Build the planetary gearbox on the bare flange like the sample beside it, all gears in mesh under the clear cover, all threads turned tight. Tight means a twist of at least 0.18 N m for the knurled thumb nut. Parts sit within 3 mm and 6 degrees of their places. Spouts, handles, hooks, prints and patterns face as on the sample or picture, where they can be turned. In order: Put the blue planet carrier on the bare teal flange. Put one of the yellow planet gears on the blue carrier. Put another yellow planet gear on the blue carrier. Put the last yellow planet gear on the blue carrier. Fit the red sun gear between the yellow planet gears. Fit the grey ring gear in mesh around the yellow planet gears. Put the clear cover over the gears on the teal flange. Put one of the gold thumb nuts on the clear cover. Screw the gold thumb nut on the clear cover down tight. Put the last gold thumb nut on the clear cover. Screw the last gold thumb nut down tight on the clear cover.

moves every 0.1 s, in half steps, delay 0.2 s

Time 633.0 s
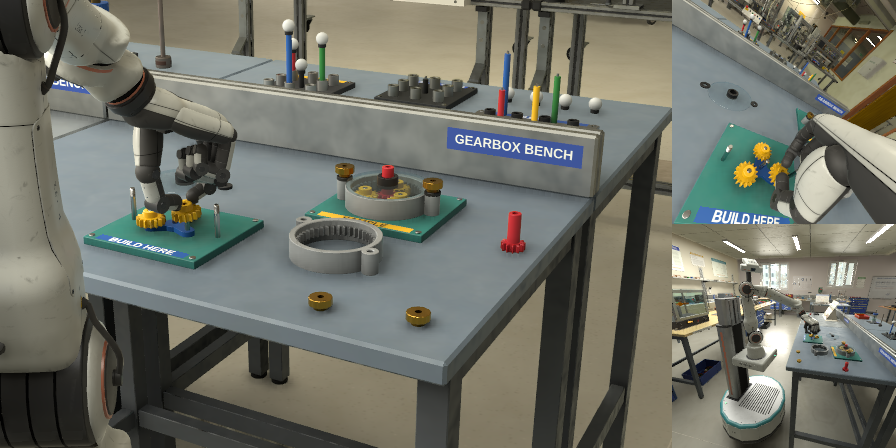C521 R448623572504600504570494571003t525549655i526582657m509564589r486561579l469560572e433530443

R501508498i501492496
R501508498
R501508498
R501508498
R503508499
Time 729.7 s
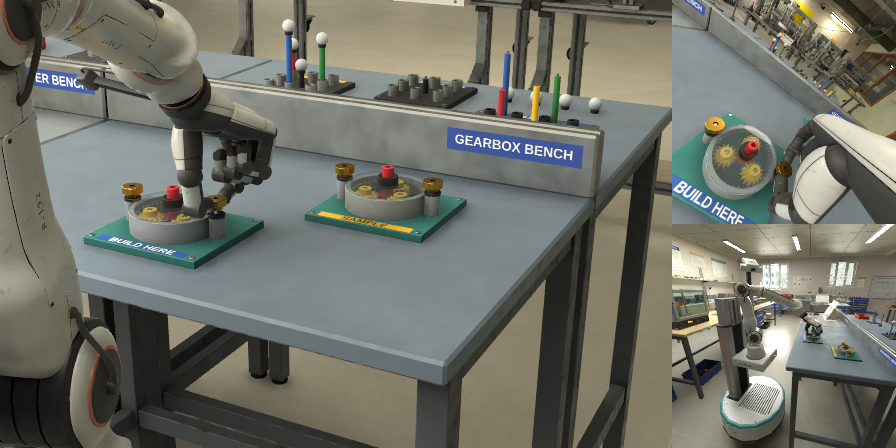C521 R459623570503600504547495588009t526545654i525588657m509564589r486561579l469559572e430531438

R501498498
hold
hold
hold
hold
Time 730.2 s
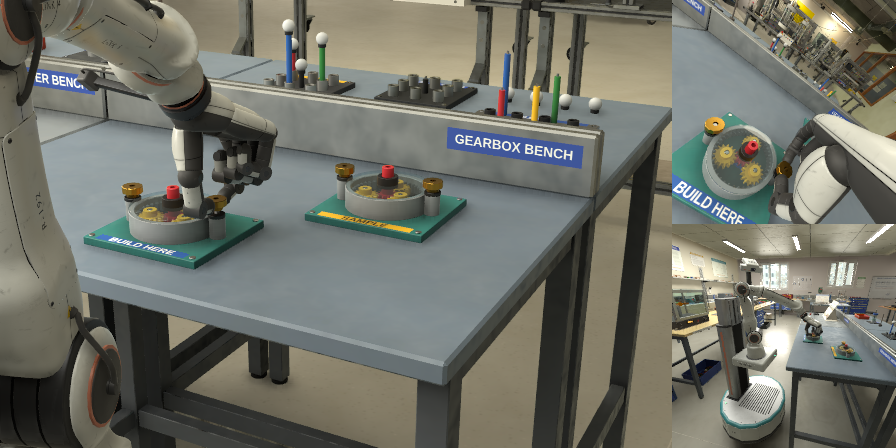C521 R459623570503600504547495588009t525545654i525587656m509564589r486561579l469559572e430531438

hold
R499500497t501507498i501492497
R499502497t500502499i500497499
Rt500499500i500501500
R501500498t500498500
R501496498t500498500i500501500
R501490498t500497500i500502500
R500488500t499494500i499506499m500499503r500499502l500499502
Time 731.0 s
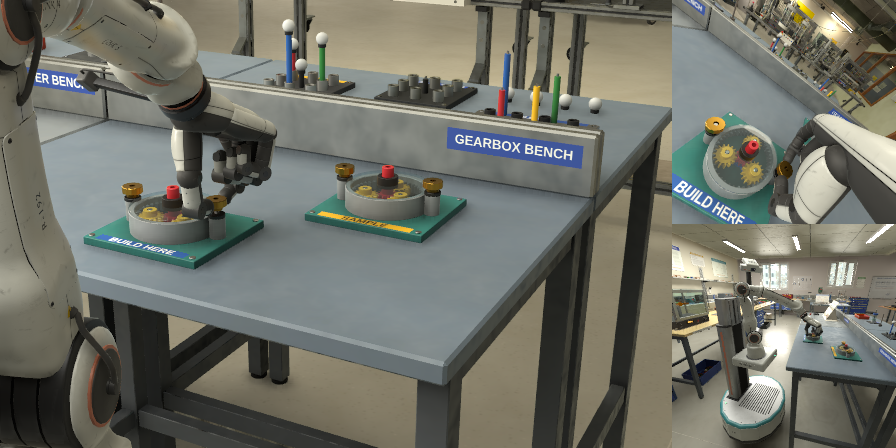C521 R459623570503600504547495588012t525543654i525589656m509564589r486561579l469559572e430531438

R500488500t498489502i498513500m500499508r500498506l501498505
R501488498t496486511i497516510m500499508r500498505l501497508
R501488498t496486518i497516521m500500509r500498508l500499506
R501488498t499489518i499508518m500499508r500500505l500499503
R500490500t502494511m500499507r500501505l501500502
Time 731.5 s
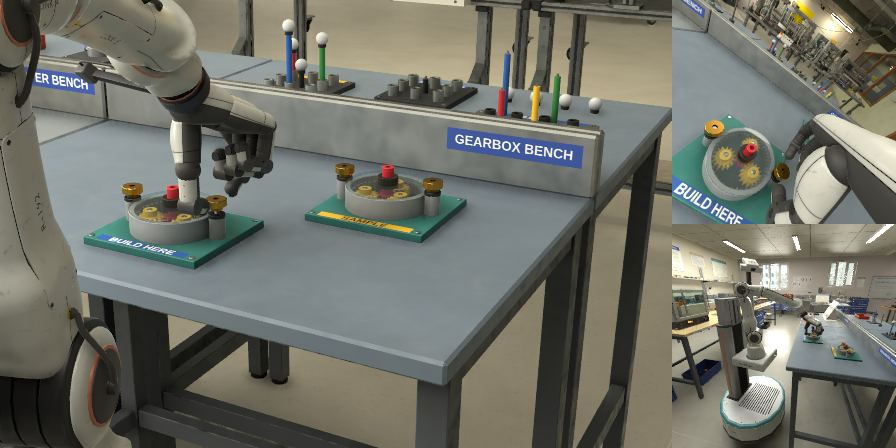C521 R459620570503600504547495588038t521527665i521609668m509563598r486558586l469556579e430531437

R500490500t501498504i500502502r500500503l501500502
R501490498499498502500t501500501i500503501r500500503l501500502
R501488498t499498501r500499502l500500502
R503490499500500500500r500499502l500500502
R503494499t499498500
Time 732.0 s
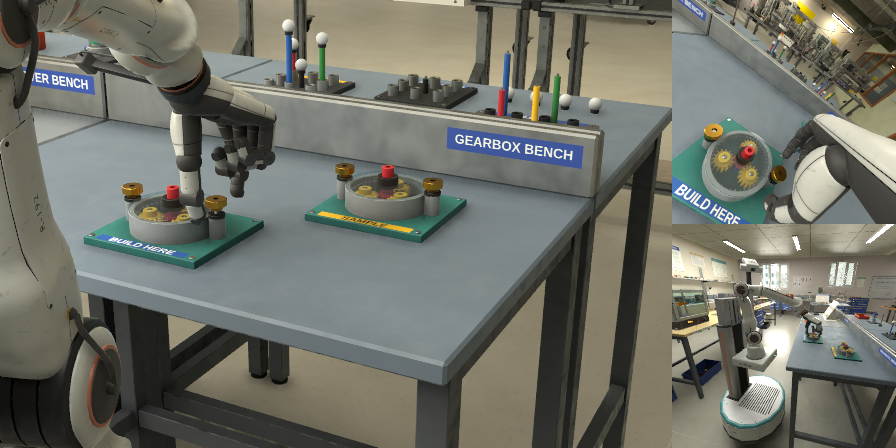C521 R459618570502600504546495589045t522521676i521614678m509562605r486558592l470556582e429531436

Rl501499502
hold
hold
R504500511
R509500524
R511502529
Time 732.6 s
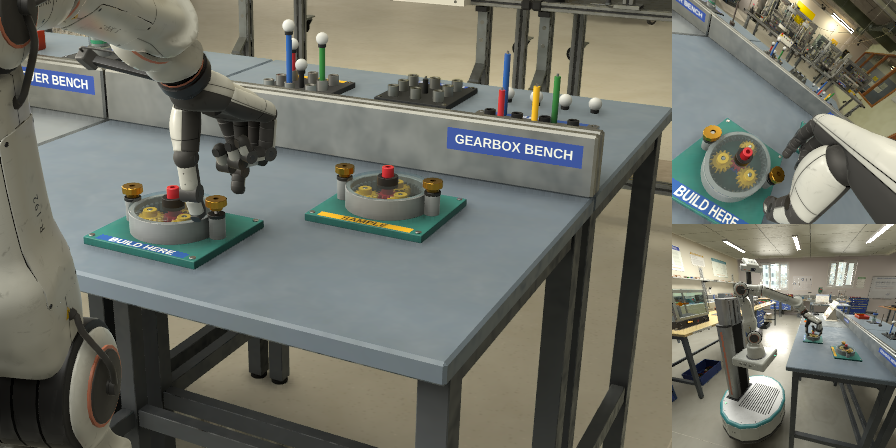C521 R459617571502600504546495589048t521519676i521614678m509562605r486557594l470555585e429531436

R509500528
R496500529
R486498531
R491498533t500503500
R506498536t500504500
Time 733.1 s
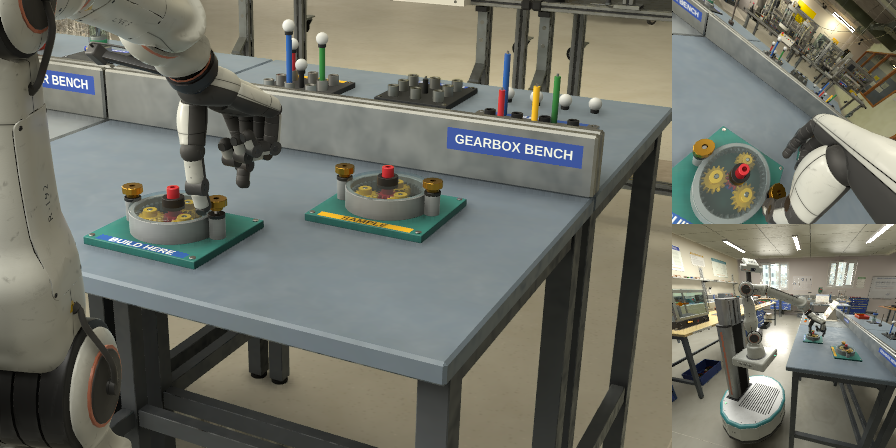C521 R460617579502600503546496589051t521515676i521614678m509562605r486557594l470555585e431530444

R522500530t499505500
R533500520t498505500
R538498504503500499500
R539498487t494502500
R530500472t494499500
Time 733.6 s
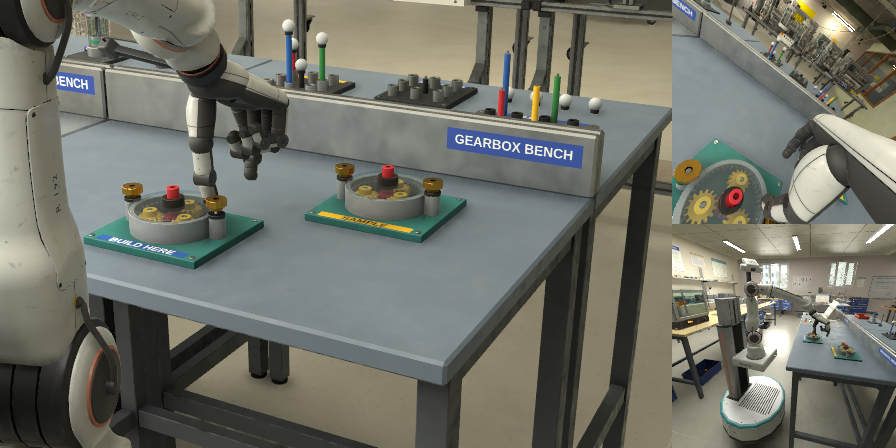C521 R463617587502600504547496588046t526521677i521614678m509562605r486557594l470555585e432530453

R518500462t495496500
R501502459t496493500
R487502461t499491500
R474502470t501491500
R465500484t504493500
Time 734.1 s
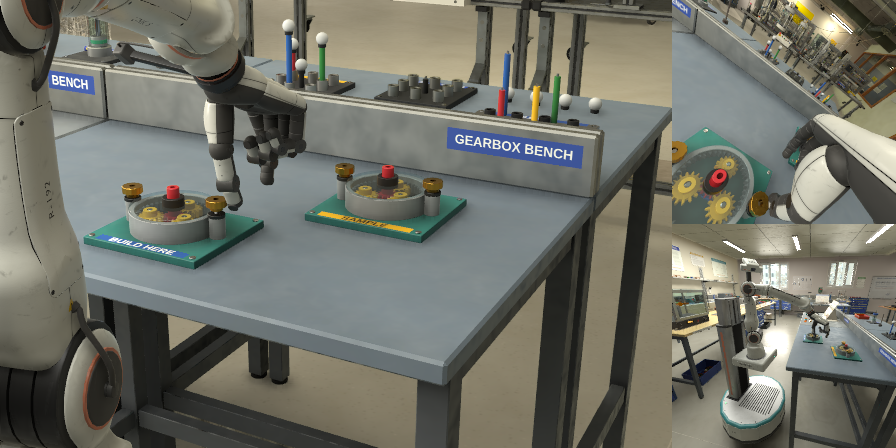C521 R468617580502600505546495588043t517524676i521614678m509562605r486557594l470555585e431530448

R462498502t505496501
R466500517t506499501
R479500528t505502501
R493500534t504504500
R511498534t502505500
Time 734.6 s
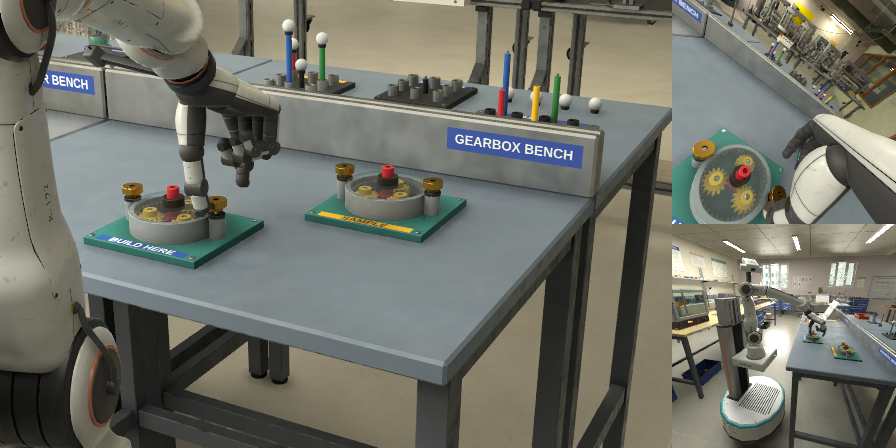C521 R459618579503600505546495588054t521513677i521614678m509562605r486557594l470555585e431530444

R525500527t501505500
R534500511t499505500
R538498498t497504500
R535498481t494502499
R529500470t493498499
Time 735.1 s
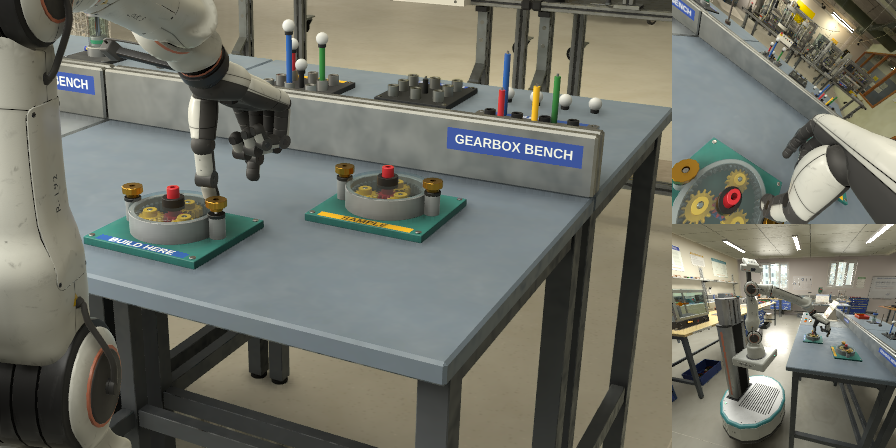C521 R464618587502600504547495588046t527521677i521614678m509562605r486557594l470555585e432530453

R514502460t493494500
R498502457t495491500
R480502462t498490501
R468500474t501491500
R462500491t504494501
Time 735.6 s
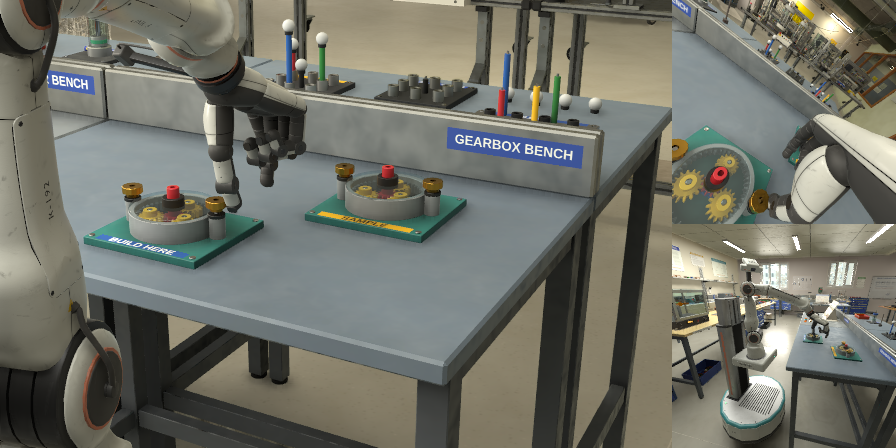C521 R468618579502600505546495588045t517522676i521614678m509562605r486557594l470555585e431530447

R464500507t505497500
R472498522t506500501
R484498530t505503500
R499500535t503505500
R514500531t501507500
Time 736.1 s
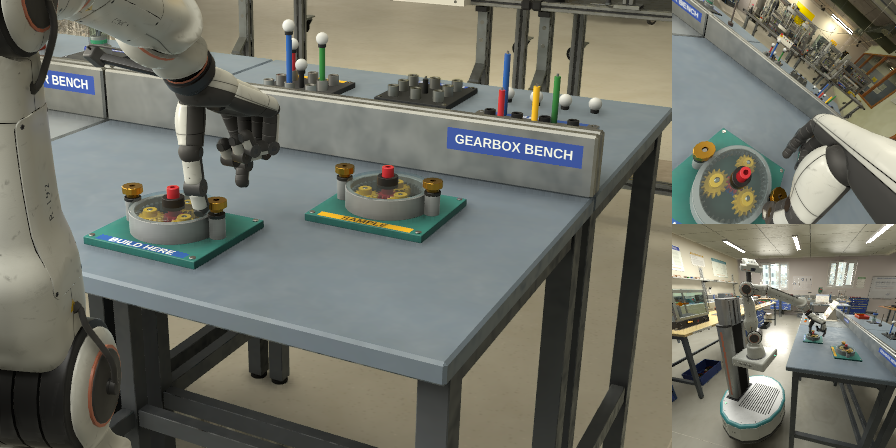C521 R459618580503600504546495588055t521512677i521614678m509562605r486557594l470555585e431530445

R528498521
R536498508t498505500
R539498492t496504500
R535500477t494501500
R523500464t493497500
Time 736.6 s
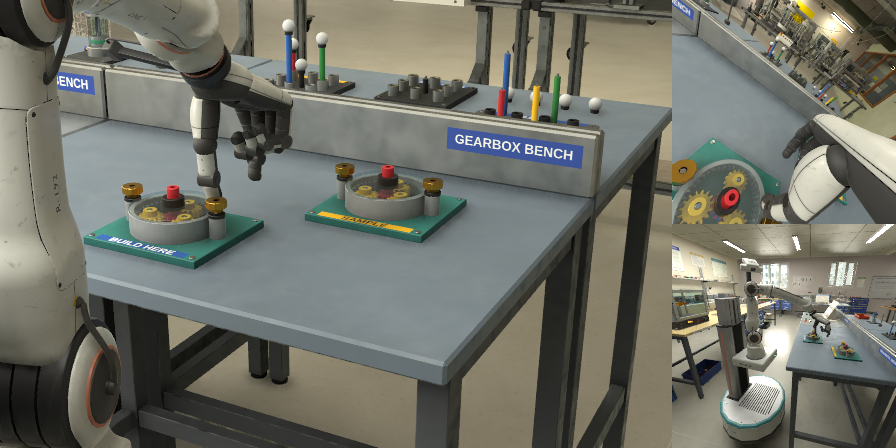C521 R464618587502600504547495588045t527522677i521614678m509562605r486557594l470555585e432530453

R508502458t495494500
R490500460t497492500
R476500465t500491500
R467500480t503492500
R463500494t505494500
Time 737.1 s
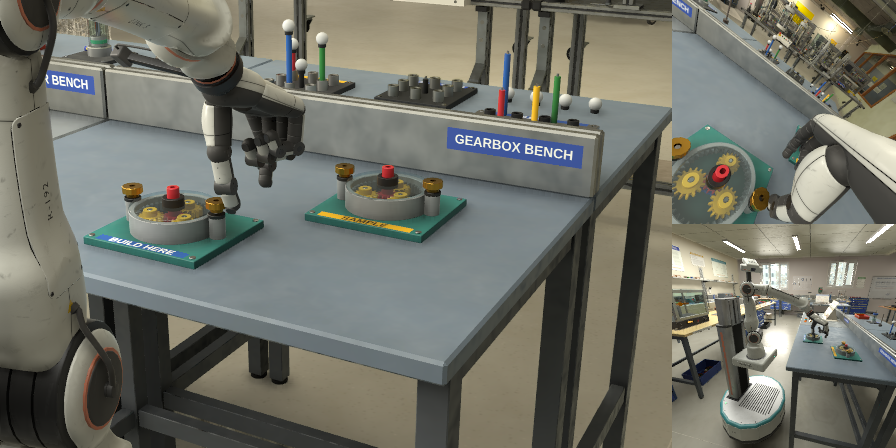C521 R467618578502600505546495588045t516522676i521614678m509562605r486557594l470555585e431530446

R474500499t506498500
Rt505501501
Rt504503501
hold
R500500500t501504500
